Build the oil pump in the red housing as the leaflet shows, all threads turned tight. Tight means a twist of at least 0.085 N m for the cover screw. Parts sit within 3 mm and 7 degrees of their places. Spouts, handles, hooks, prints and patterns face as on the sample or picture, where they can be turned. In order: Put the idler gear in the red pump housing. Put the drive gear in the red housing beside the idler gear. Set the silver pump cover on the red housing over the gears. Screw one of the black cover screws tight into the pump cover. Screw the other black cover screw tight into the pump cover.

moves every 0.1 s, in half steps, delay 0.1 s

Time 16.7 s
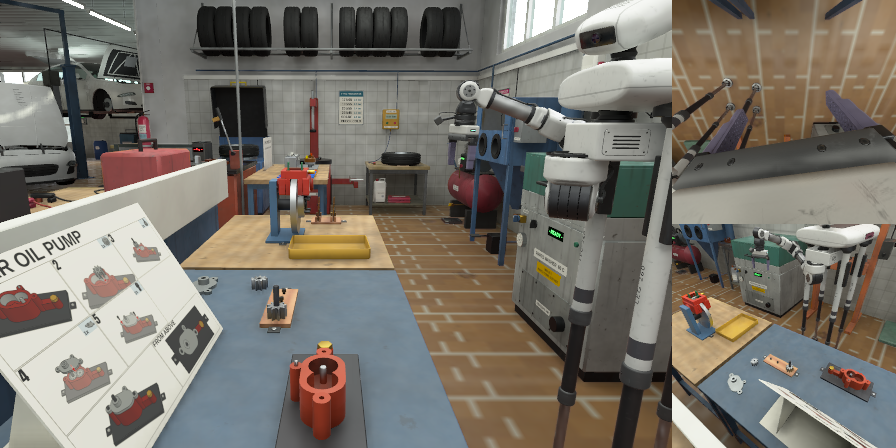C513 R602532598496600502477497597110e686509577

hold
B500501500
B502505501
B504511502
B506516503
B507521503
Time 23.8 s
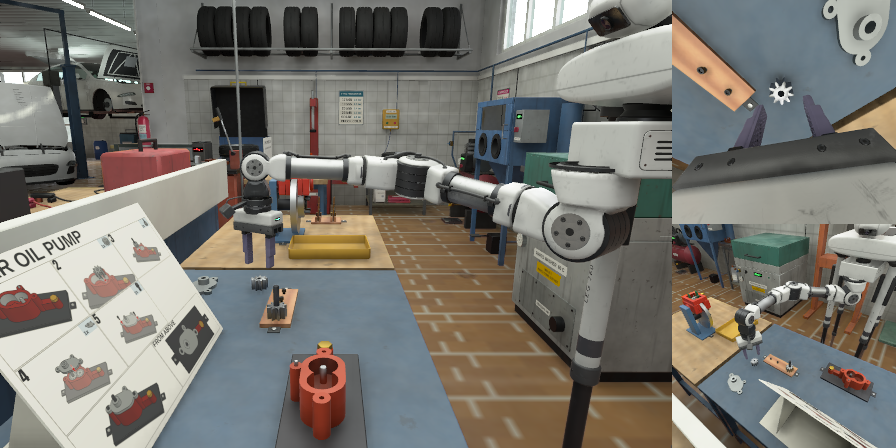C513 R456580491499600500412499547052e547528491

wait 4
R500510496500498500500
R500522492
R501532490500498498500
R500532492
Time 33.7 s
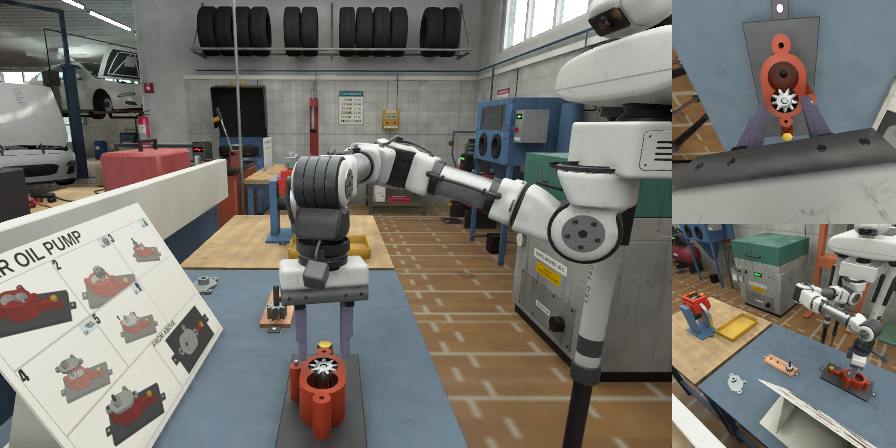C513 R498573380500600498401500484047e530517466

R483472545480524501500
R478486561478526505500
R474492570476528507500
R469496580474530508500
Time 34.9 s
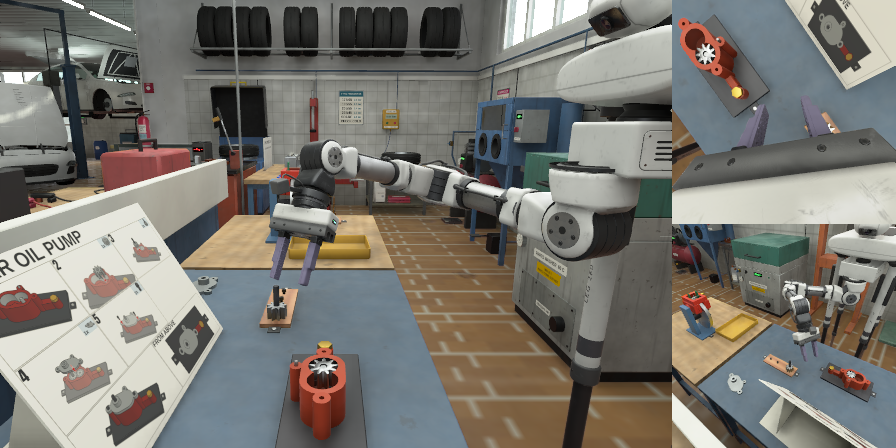C513 R480565425474586455410495544047e565535506

R470502572476528507500e551540523
R476508562482522507500e537534514
R479516553488514505500e527532508
R488522533494508502500
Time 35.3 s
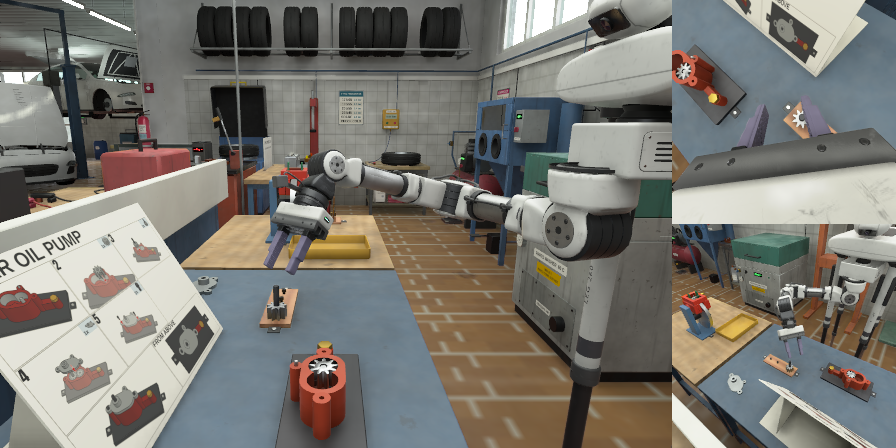C513 R474565440460576449420499560047e575545510

R495526512
R500518500500502502500
R500510500
R500504500
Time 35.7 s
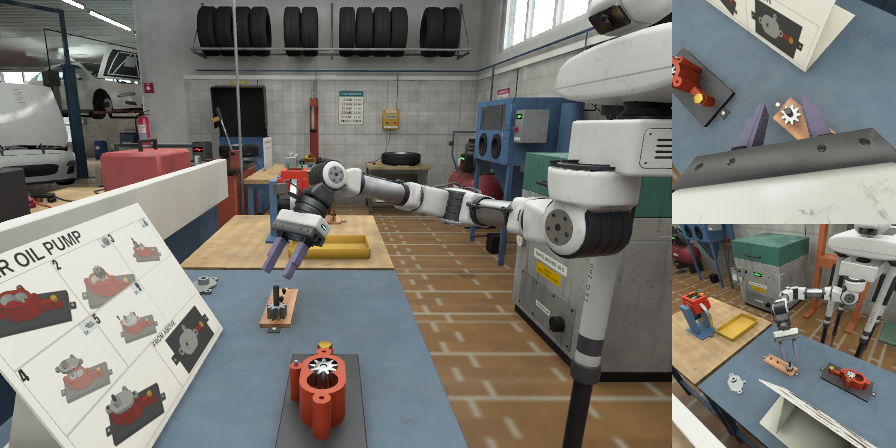C513 R472569445457574448423500563047e578549511

hold
hold
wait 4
R498508500500500500480
R498518500
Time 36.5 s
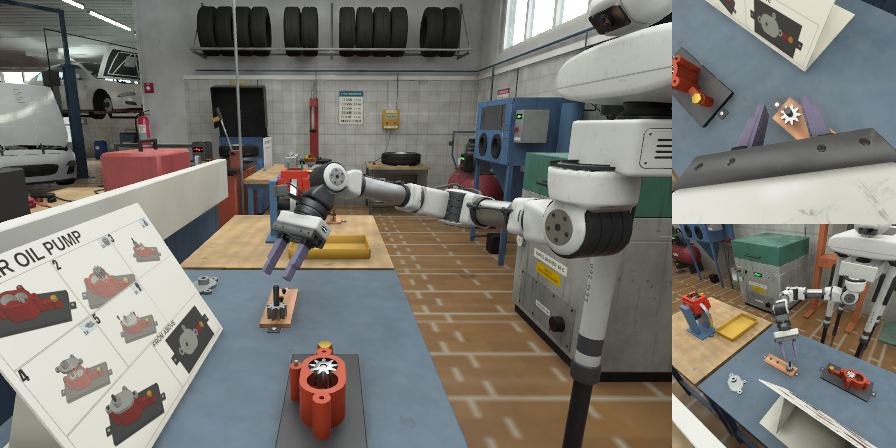C513 R472570445457574448423500564047e578549511

R498526500
R498528500
R498528500
R500528500
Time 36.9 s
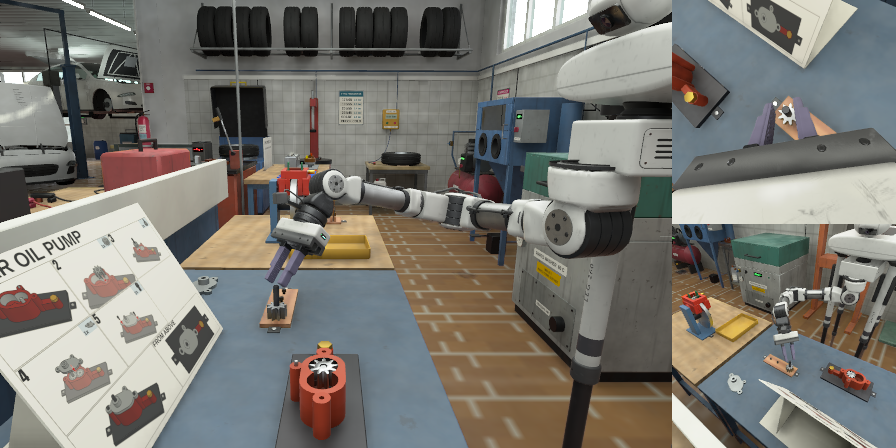C513 R472574445457574448423500564027e578552511

R500524500e506510502
R500518500e504504502
R500510500
R500504500
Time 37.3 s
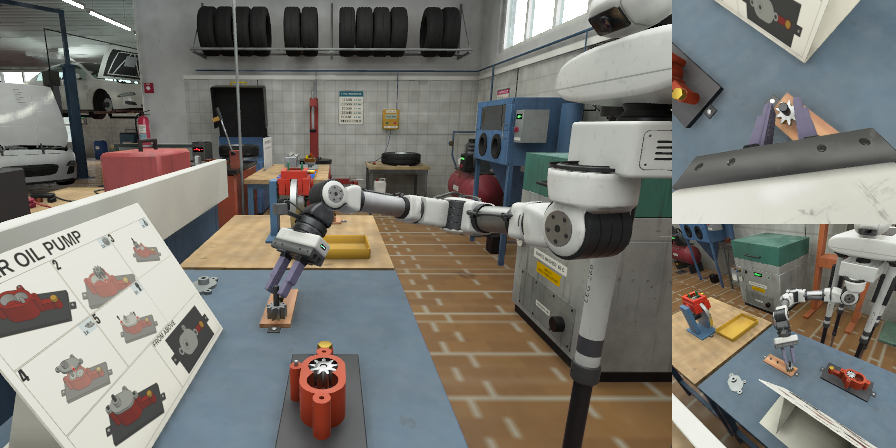C513 R472579445457574448423500564027e579554511

hold
hold
R500500500498500500481
hold
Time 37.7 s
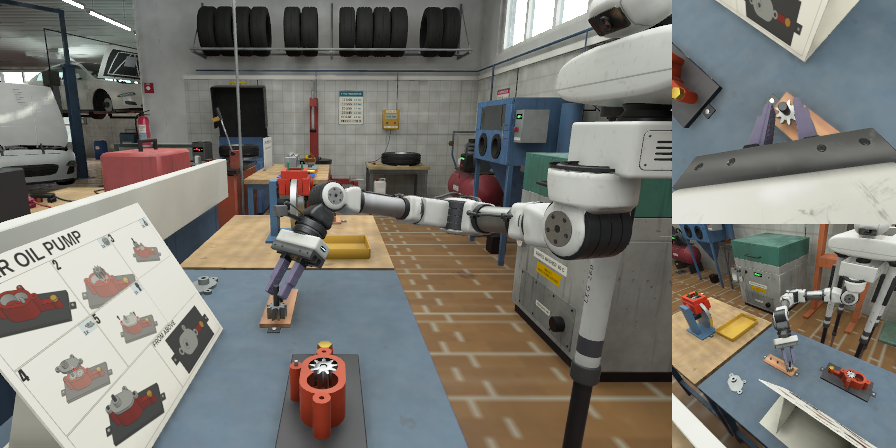C513 R472580445457574448423500564027e579554511

hold
hold
hold
hold
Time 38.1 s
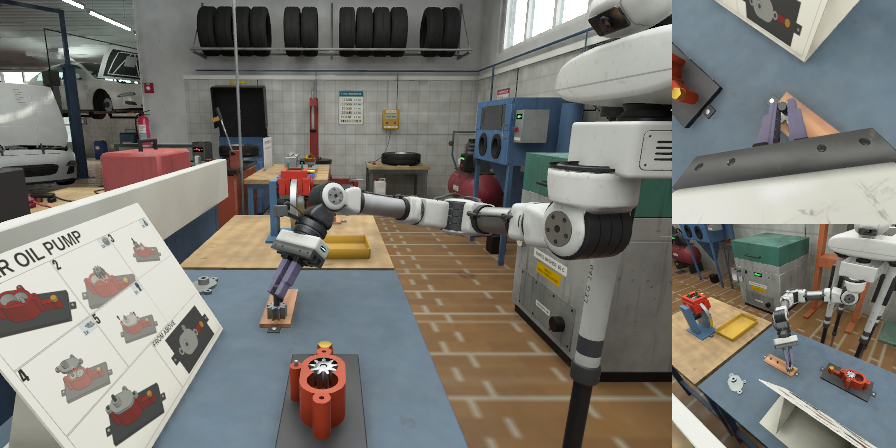C513 R472580445457573448423500564011e579555511

R500500500500500498495
hold
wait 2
R500490498
R500476498
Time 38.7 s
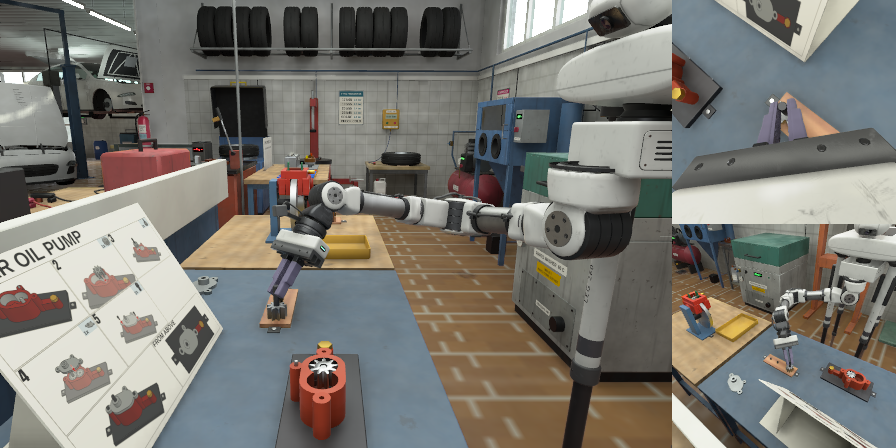C513 R472580445457574448423500564011e579555511

R500454500500496500500
R502438498500490502500
R506422492500484502500e482464497
R511412477500480500500e478458495
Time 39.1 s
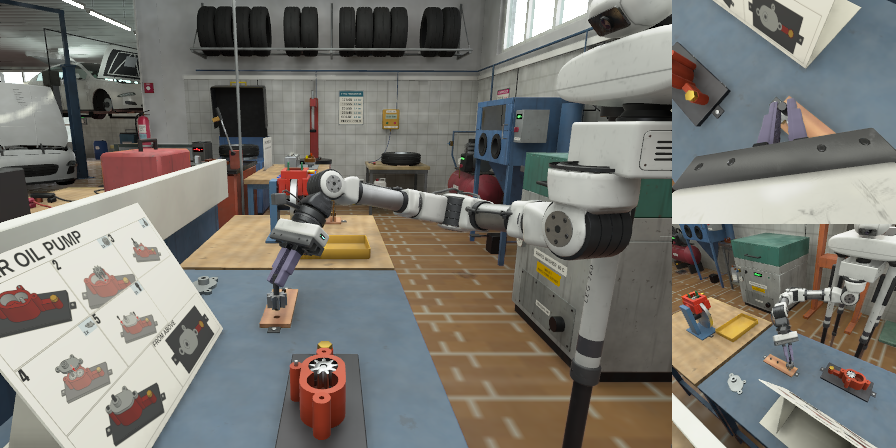C513 R472572444459574447421500561011e577551510

R521422449500476500500e469464490
R529446420500472500500e465478486
R536472402498472500500e467488486
R540486395498474500500e463492482
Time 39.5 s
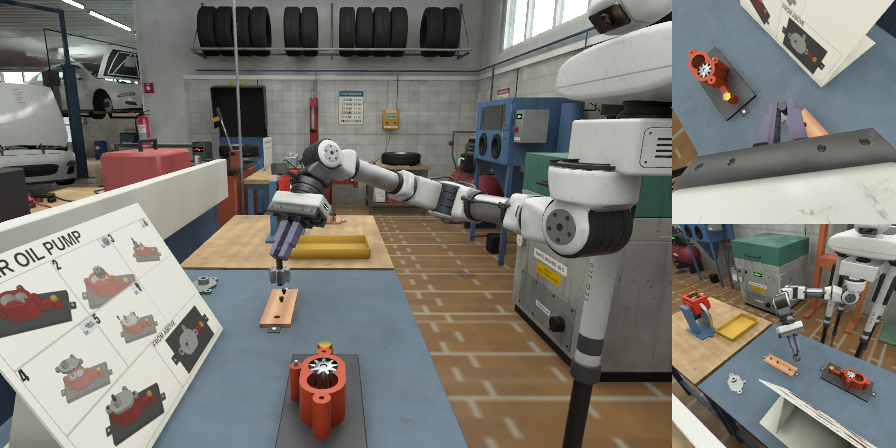C513 R476558435468574441412500547011e571544509

R540492395498476500500e467496484
R540494395500476502500e461492480
R540500397500478500500
R540498395500478500500
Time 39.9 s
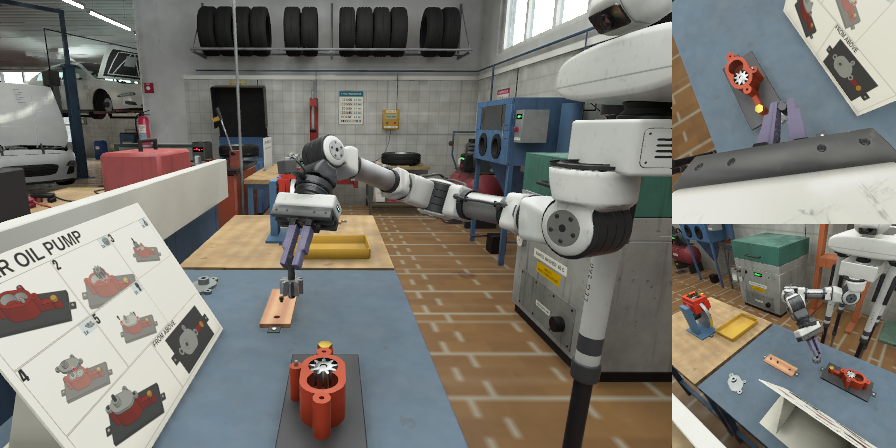C513 R484556413479574436405500531011e563542505

R540494395498476500500
R540498395498476500500e448492463
R540502397500474500500
R540504401500474500500
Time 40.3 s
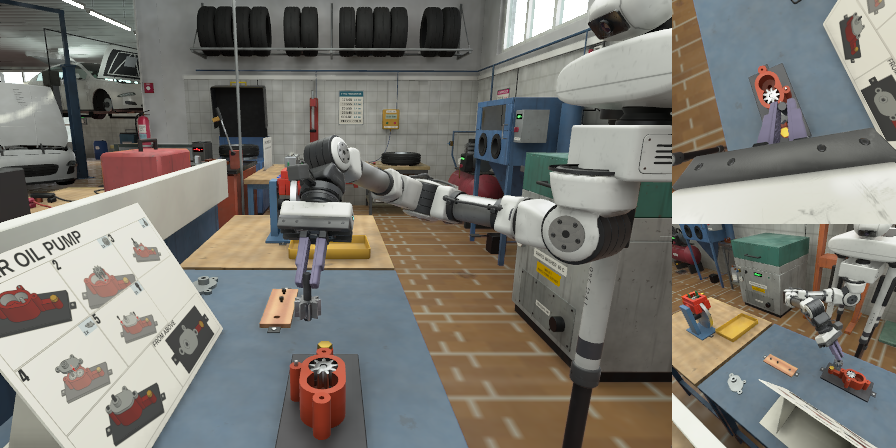C513 R492556392490574433401500515011e553542498

R533516418500480500500
R524526438498488500500
R514528467498494500500
R505524488500496500500
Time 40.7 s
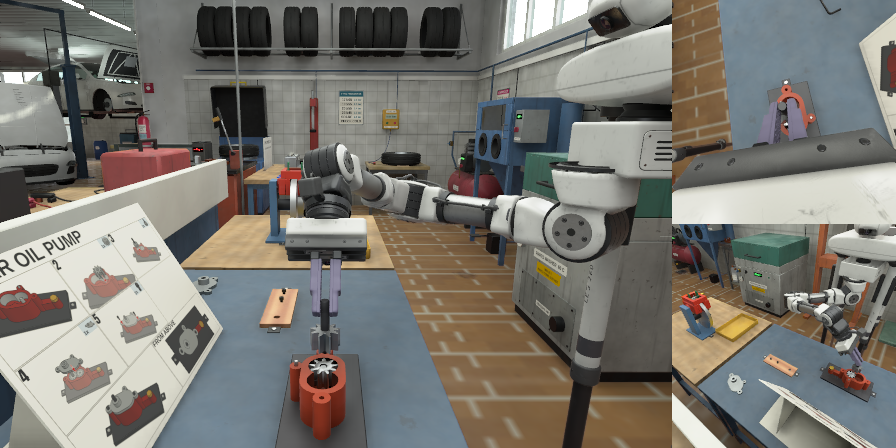C513 R499559375500574433400500501011e543542489

R500514500
R500508502
hold
hold
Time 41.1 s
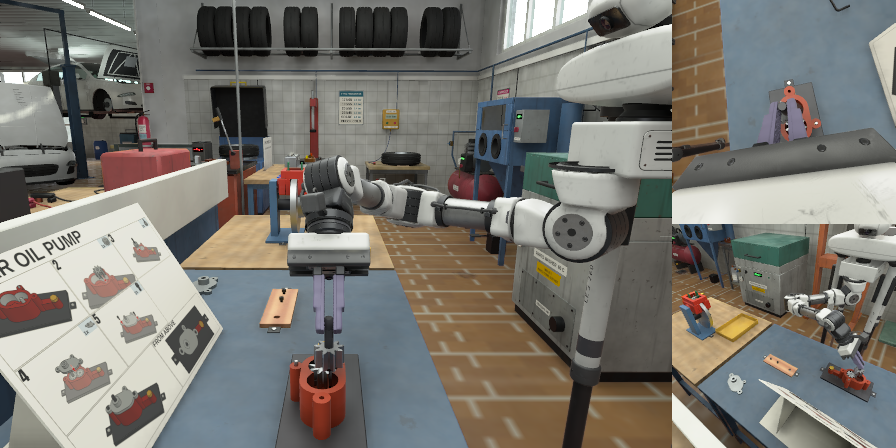C513 R500563373501574433400500499011e543544489

hold
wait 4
R496502494498500500500
R491504489e496498496
R491506487
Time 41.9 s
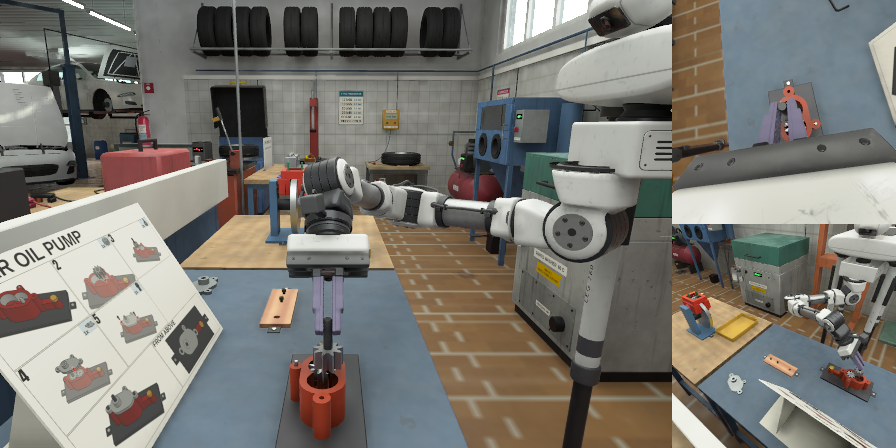C513 R499563372501573432400500499011e542545489

R491504489498500502500
R496504492
hold
R500502500
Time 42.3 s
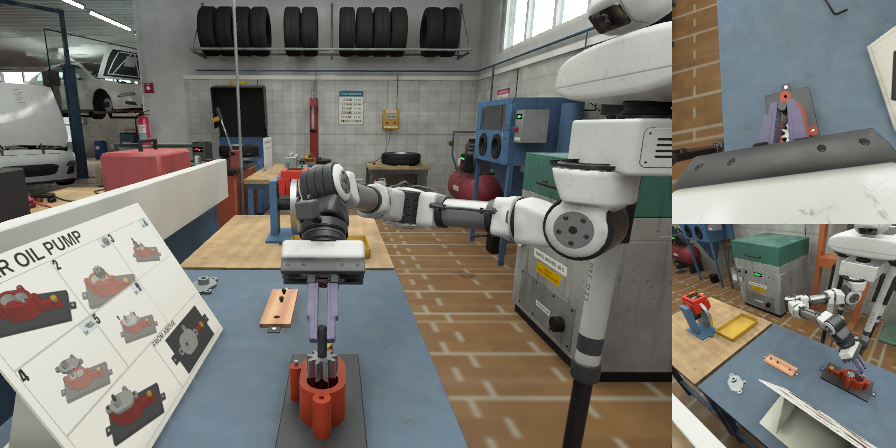C513 R498565370500573431400499499011e541545487

R500508500
R500512500
R500510500
R500510500
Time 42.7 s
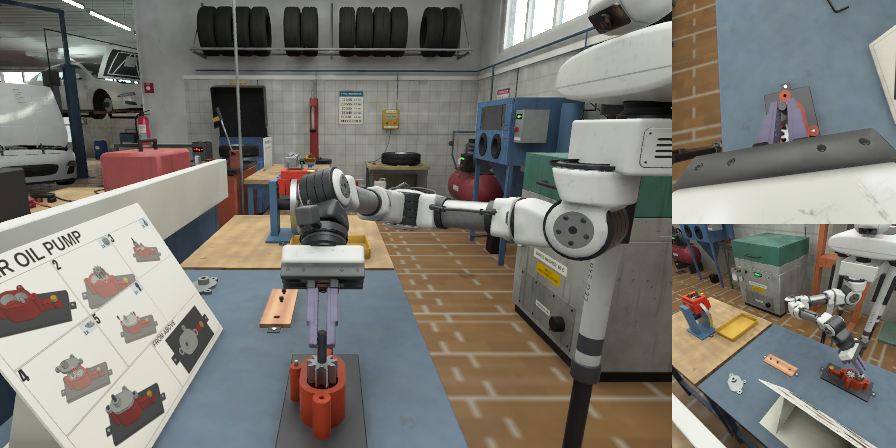C513 R498566370500573431400499499011e541546487

R500514500
R500520500
R500522500
R500520500
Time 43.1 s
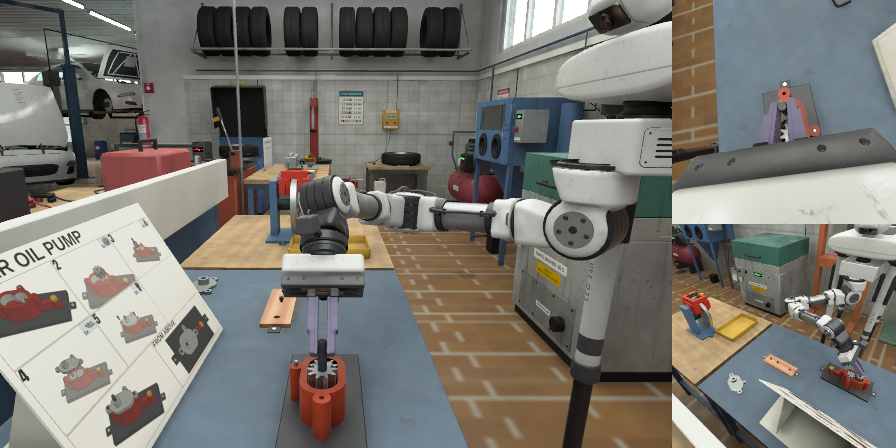C513 R498570370500573432400499499011e542547487

R500516500
R500512500
hold
hold
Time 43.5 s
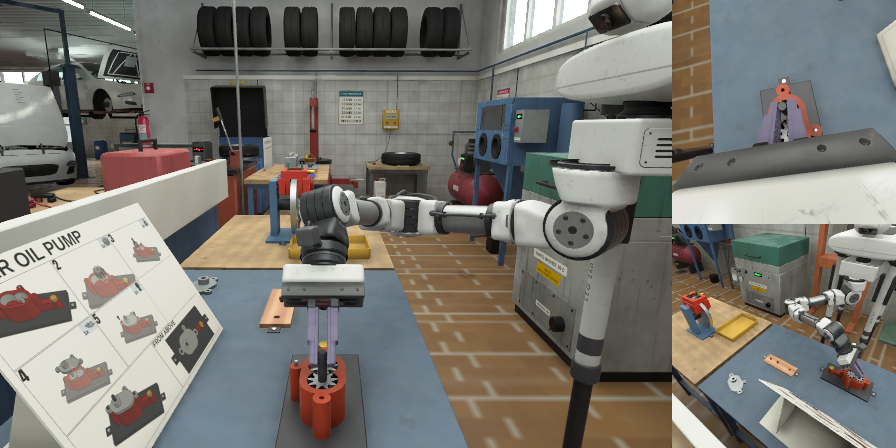C513 R498573370500573432400499499011e542550487

R500500500500500500513
hold
hold
hold
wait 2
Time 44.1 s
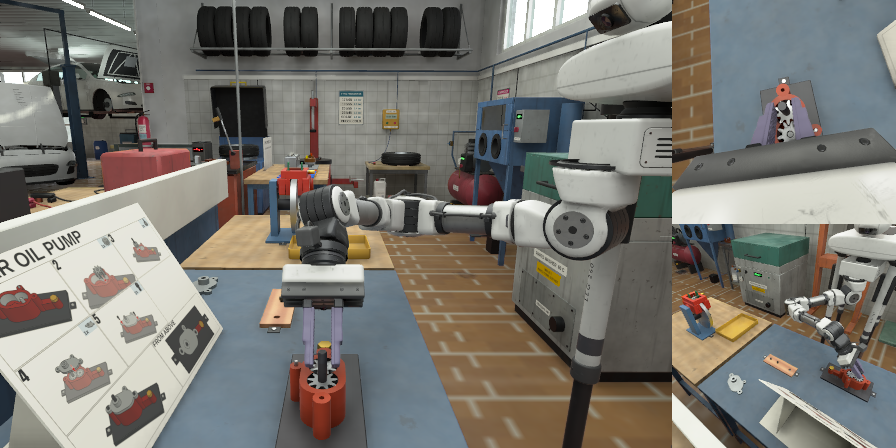C513 R498573370500573432400500499024e542550487

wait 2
R500488500
R500474500500500500522
R500456500500502500500e496470500
R496448504502506500500
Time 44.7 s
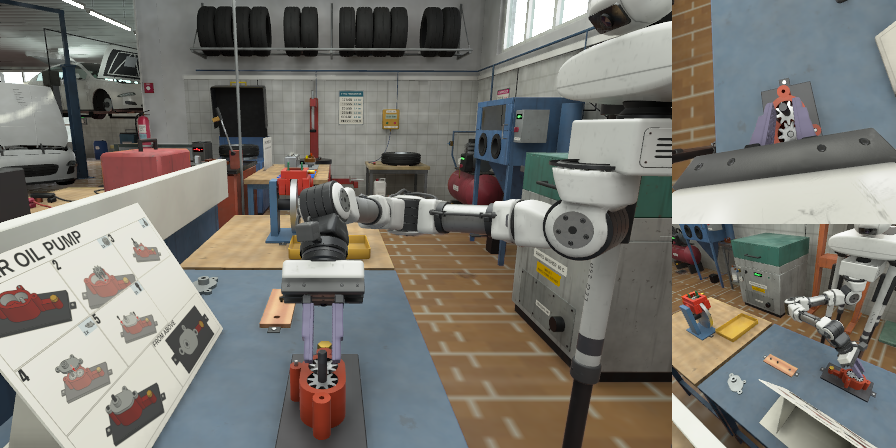C513 R498571370500573432400500499024e542549487

R483452523502512500500
R467464546502520500500
R452482571504528498500
R443496588504532496500e538480536
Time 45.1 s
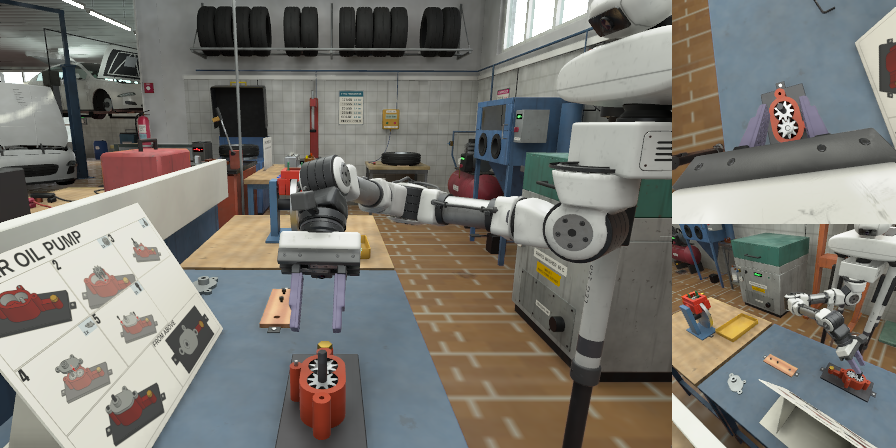C513 R494562375495574433400500507046e543542489

R438506596504532496500e538486534
R436510598504532496500
R436512598506530496500
R436512598506530496500
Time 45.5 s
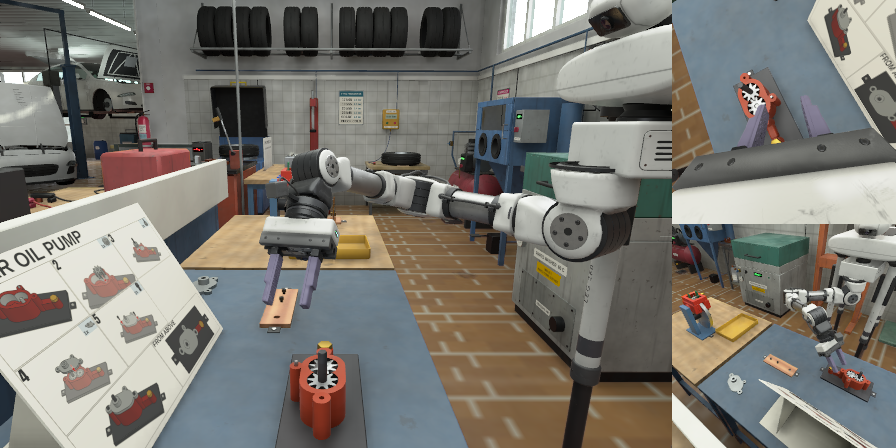C513 R482562393482576437404502529046e551540496

R436512598506530498500e527492520
R438512600504530498500e523492517
R438510600504530498500e519490513
R438512600504530496500e508490506
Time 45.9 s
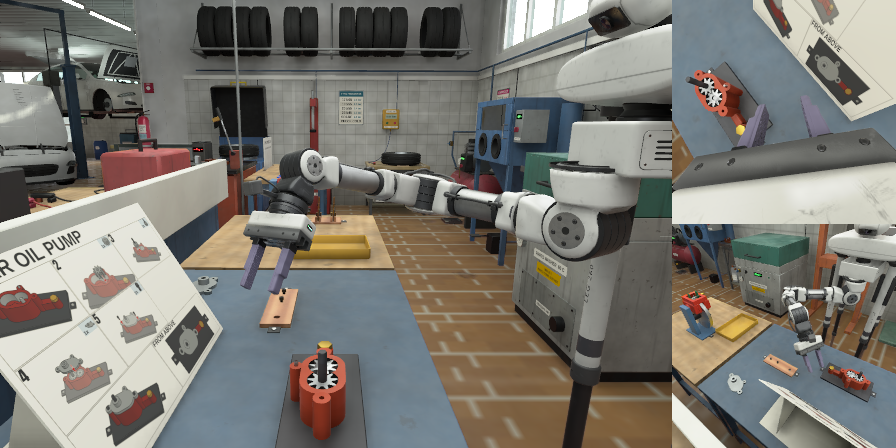C513 R469564414472578445413503549046e556539500

R436512598506530496500e506492504
R436510598506530498500e498490498
R438510598506530498500e498490498
R438512600504530498500e492492494
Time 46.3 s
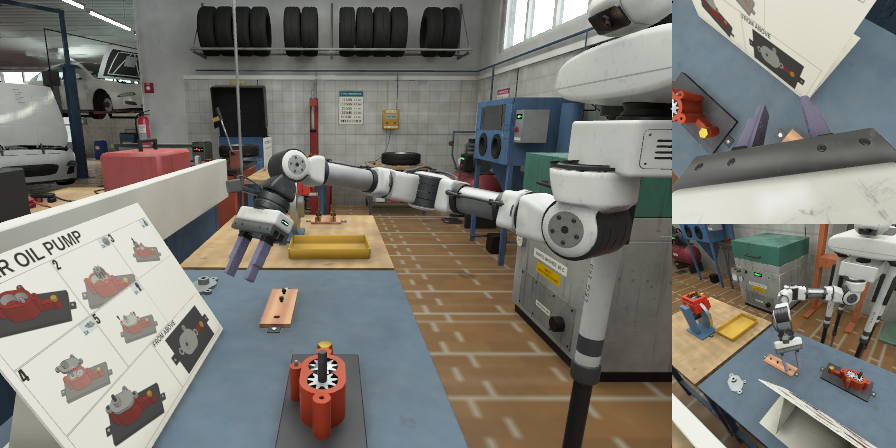C513 R456566434463581454425504566046e557537501

R438510600504530498500e492488493
R440512600506530496500e485488487
R438508600506530496500e477490481
R438510600506530498500e471492478
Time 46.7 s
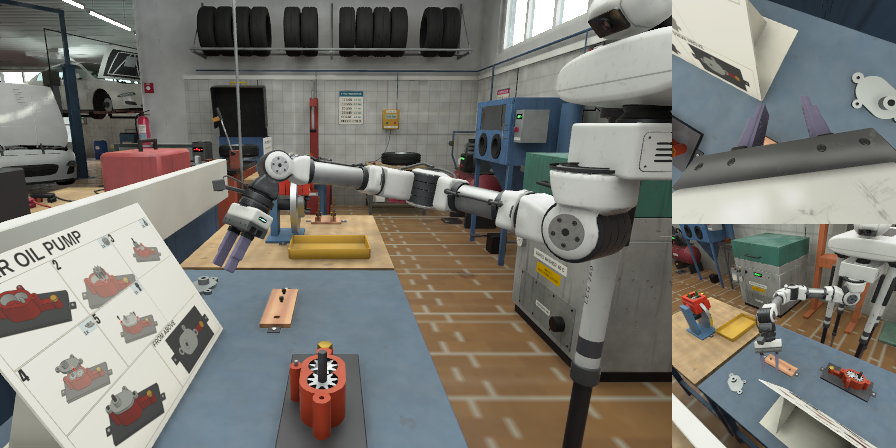C513 R443569454457583465441503580046e555535499

R440514600504530498500e466494474
R440514600506532498500
R442514596506534498500
R447520589506534496500
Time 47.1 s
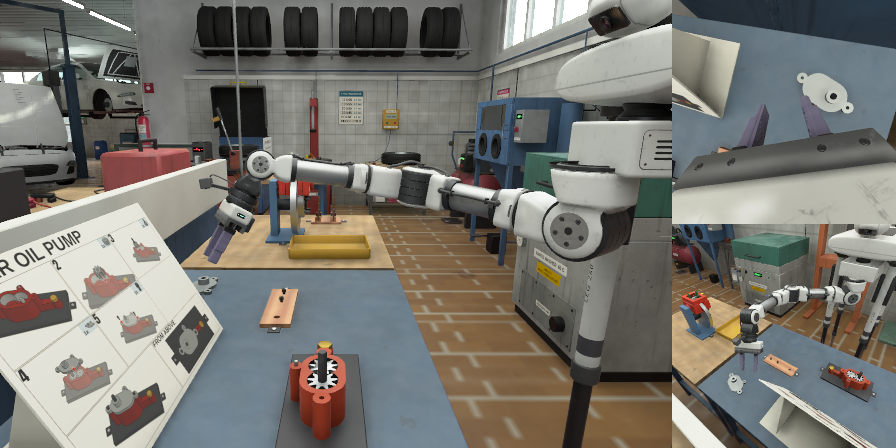C513 R430571475453585477459502591046e548534494

R456532573504526498500
R467540552504514498500
R482540527502506500500
R493530508502504500500
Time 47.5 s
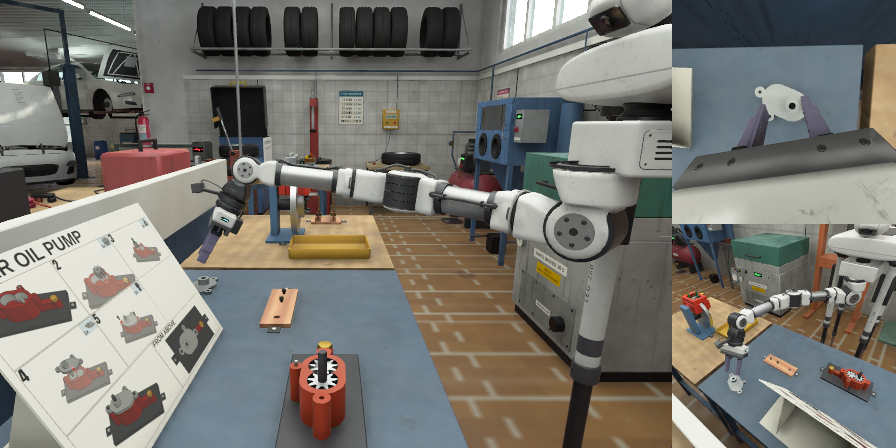C513 R421577490452587487476501597046e539535484

R500518500
R500508498
R500504500
hold
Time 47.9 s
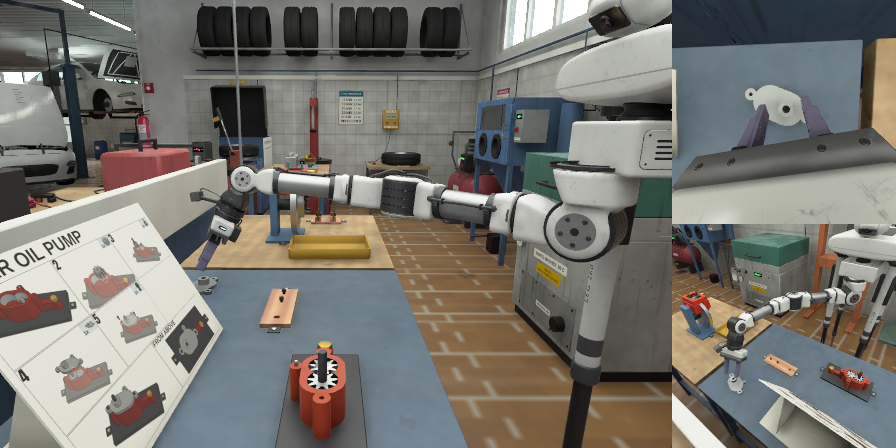C513 R420581491451587489478500598046e538538484

hold
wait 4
R498512498498500500494
R496524496
R494534496
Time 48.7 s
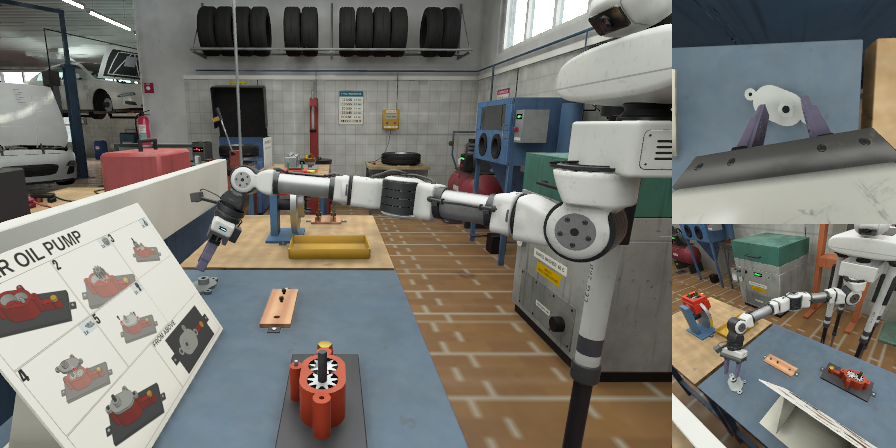C513 R420582491451587489478500598046e538538484

R496532498
R498530498e502508504
R500524500
R500514500
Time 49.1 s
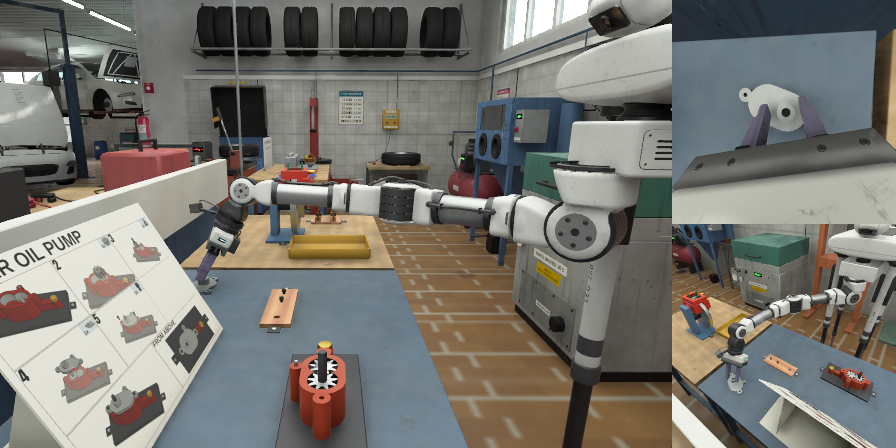C513 R419588491451587488478501598040e537541483

R500508500
hold
hold
R500498500500500502479
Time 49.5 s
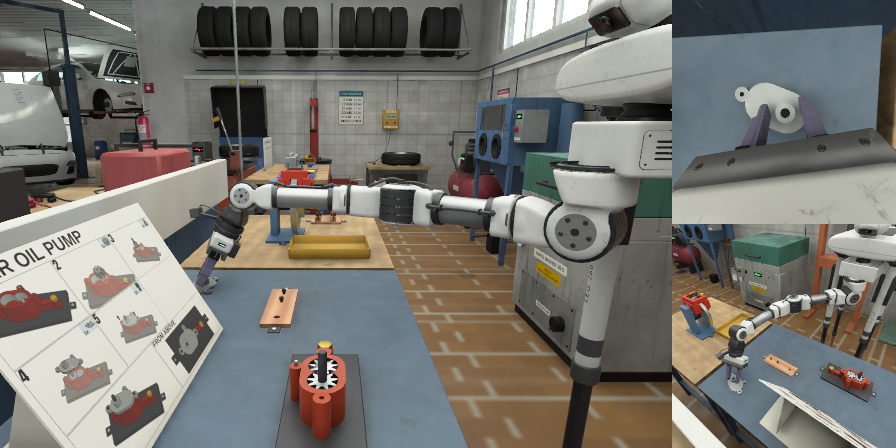C513 R419590491451587488478501598040e537542483

hold
hold
hold
hold
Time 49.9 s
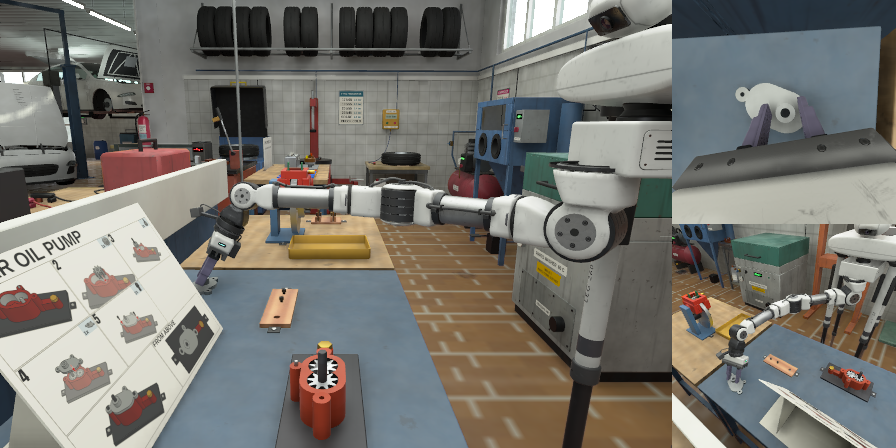C513 R419590491451586488478501598030e538542484

hold
hold
R500502500500500498492
hold
hold
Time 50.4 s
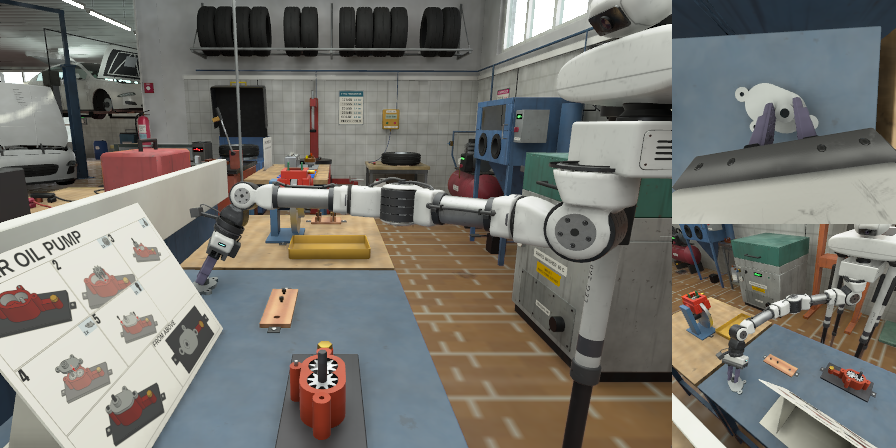C513 R419590491451586488478501598025e538542483

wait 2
R500492500
R500484500
R500482500
hold
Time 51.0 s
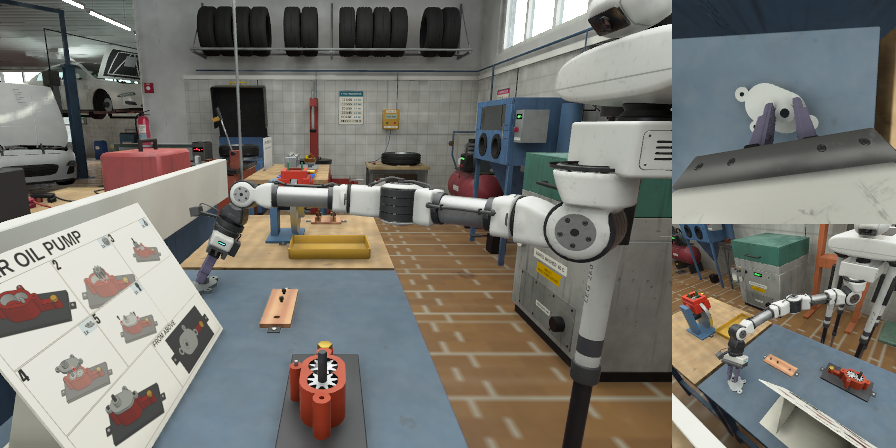C513 R419589491451587488478501598025e537541483

hold
hold
R504486498500484502500
R508472496500468502500
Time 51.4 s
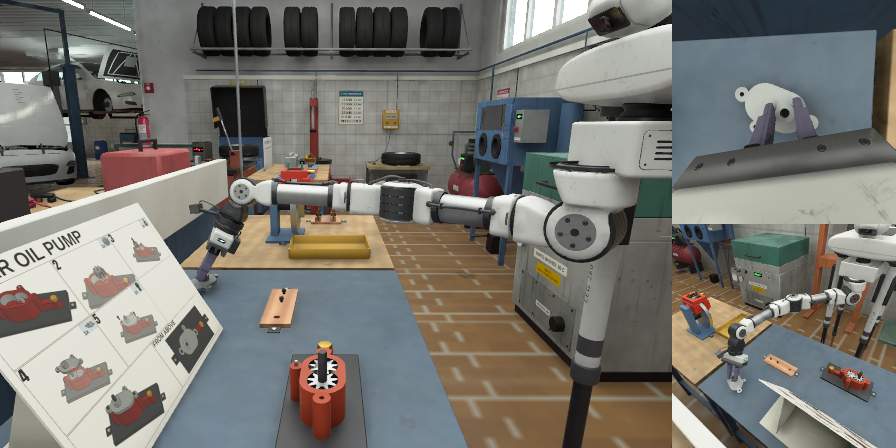C513 R419588491451587488478501598025e538541483

R516460495500460500500
R522456493500458500500
R531450490500458500500
R539448486498458500500
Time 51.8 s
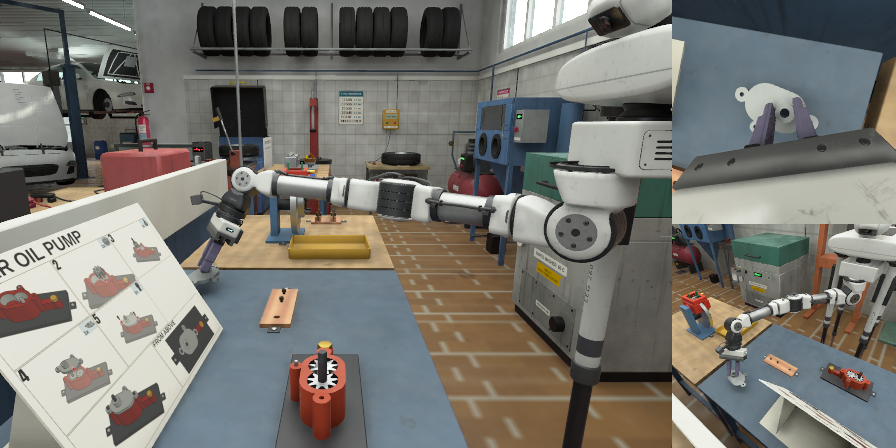C513 R422581490455586477454500589025e536538481

R545450485498460500500
R549456483500460500500
R553460479500460500500
R555464477500458500500e524484525
